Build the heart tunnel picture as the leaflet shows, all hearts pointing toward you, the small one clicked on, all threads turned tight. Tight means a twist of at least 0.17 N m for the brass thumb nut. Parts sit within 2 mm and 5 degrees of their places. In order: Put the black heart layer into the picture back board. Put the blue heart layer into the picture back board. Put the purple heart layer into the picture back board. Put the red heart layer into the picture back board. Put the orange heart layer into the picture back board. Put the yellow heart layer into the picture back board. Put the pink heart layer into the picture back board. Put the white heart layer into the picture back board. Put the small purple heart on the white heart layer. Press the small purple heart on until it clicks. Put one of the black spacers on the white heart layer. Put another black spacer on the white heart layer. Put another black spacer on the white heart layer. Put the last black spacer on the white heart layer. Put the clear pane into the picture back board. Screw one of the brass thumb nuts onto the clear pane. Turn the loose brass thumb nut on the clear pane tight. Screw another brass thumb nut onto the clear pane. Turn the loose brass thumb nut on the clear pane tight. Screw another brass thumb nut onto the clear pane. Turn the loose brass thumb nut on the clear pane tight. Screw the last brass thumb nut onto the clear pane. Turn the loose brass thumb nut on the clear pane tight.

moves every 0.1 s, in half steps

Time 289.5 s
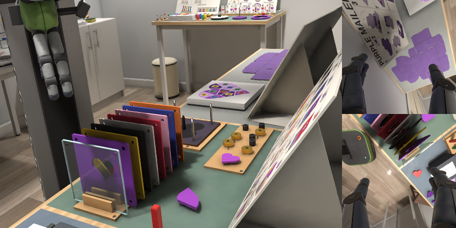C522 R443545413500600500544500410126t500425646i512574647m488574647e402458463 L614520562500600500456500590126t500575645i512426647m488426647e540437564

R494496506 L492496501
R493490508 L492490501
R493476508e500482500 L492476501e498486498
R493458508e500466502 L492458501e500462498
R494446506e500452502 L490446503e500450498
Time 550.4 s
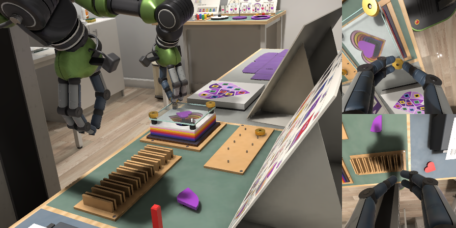C522 R459563404500600500450500413007t500487645i512511646m488511646e378508437 L495586501505600494456507590014t500516644i512484647m488484646e430508535

L502498502512646505500
L502498502506646502500
L502498502504646500500
L500498502502646500500
L500498500500646500500
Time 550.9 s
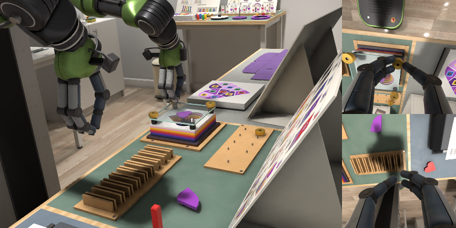C522 R459563404500600500450500413007t500487645i512511646m488511646e378508437 L495586501498600498557502582014t500516645i512484647m488484646e424506542

L500500500500646502500
L498500500500642504500
L498500500499622508500
L498500500499596508500
L498500500500558506500
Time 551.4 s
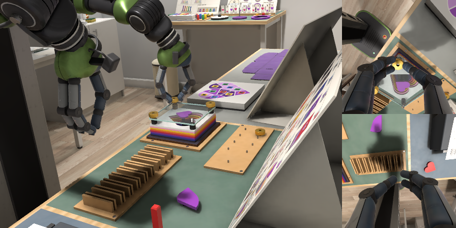C522 R459563404500600500450500413007t500487645i512511646m488511646e378508437 L496586500493600503600507501014t500516645i512485647m488484646e414504546

hold
hold
L498500502498502500500
hold
hold
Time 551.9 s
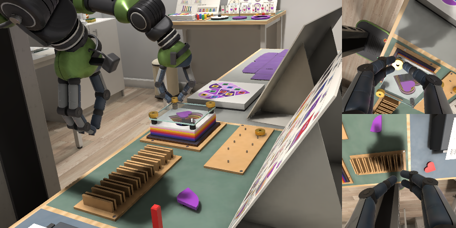C522 R459563404500600500450500413007t500487645i512511646m488511646e378508437 L496586500493600504599508488014t500516645i512484647m488484646e414504546

hold
L498500504498494500500t500493497i500507497m500506498
L498500504498488500500t500499500i500501500m500501500
L498498504498472498500t500501500i500499500m500499500
L498498504496452494500t500503500i500498500m500498500
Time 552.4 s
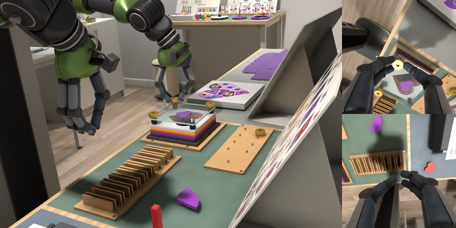C522 R459563404500600500450500413007t500487645i512511646m488511646e378508437 L496586501493600503600507497018t500518645i512483647m488482647e414504546

L496498504497416492500t500503500i500496500m500497500
L496496504497384490500t500505500i500494500m500495500
L498496504499364492500t500505500
L500494502500356494500t500503500
L500496502500354498500m500499500
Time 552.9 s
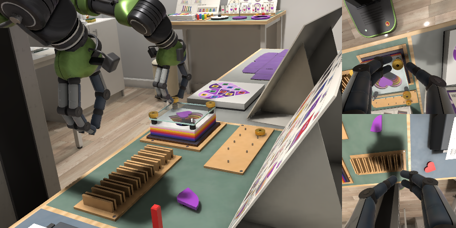C522 R459563404500600500450500413007t500487645i512511646m488511646e378508437 L495585501499600498568502573029t500524645i512477647m488477647e420505545

L498496502502352500500
L496498502502352502500
L494498502500352502500
L492498501490354497500
L492498501483354491500
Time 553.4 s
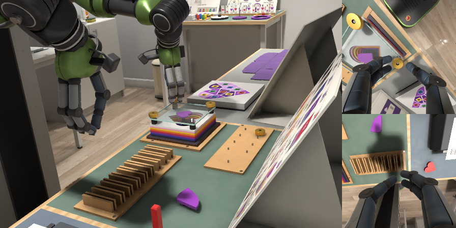C522 R459563404500600500450500413007t500487645i512511646m488511646e378508437 L495585501504600496469505595030t500524645i512477647m488477647e430507536

L490500501481354489500
L492500499483354491500
L494498498486354499500
L498498498491354509500
L500498496497354520500
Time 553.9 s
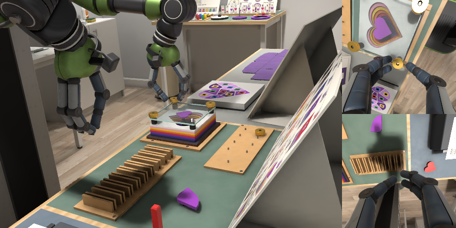C522 R459563404500600500450500413007t500487645i512511646m488511646e378508437 L494585501513599496403513518030t500524645i512477647m488477647e427507535

L504498496500354526500
L502498496499354522500
L500498498497354514500
L498498500498354506500
L498498500498354502500
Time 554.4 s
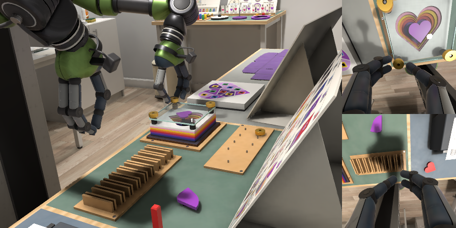C522 R459563404500600500450500413007t500487645i512511646m488511646e378508437 L495585500501600502436502423030t500524645i512477647m488477647e426507534

L500500500498354500500
L500502500500354498500
L502502500502354498500
L502502502504358500500
L502500502506378502500
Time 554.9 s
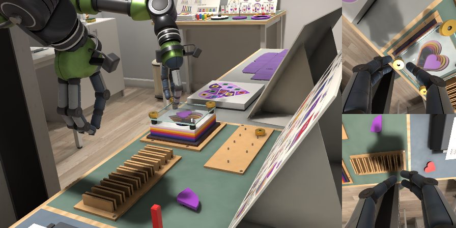C522 R459563404500600500450500413007t500487645i512511646m488511646e378508437 L495586500496600504535505407030t500524645i512477647m488477647e412504537

L502500502506406502500
L502500500506442502500
hold
hold
hold
